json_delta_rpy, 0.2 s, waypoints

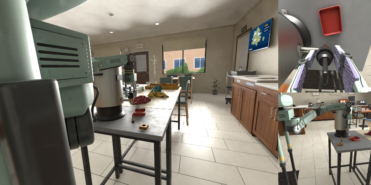R 811 158 167, 0 0 -100, 10 -99 0, 49. Base. Camera 58 -265 338, 89 42 -18, 42 -91 -5

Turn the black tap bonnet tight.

{"arm": {"position": {"x": 0.1, "y": -0.6, "z": 0.1}, "rotation": {"roll": 0.0, "pitch": -0.1, "yaw": 40.8}, "grip": 0.07}, "base": {"forward": 0.5, "left": -0.2, "turn_left": 0.0}}
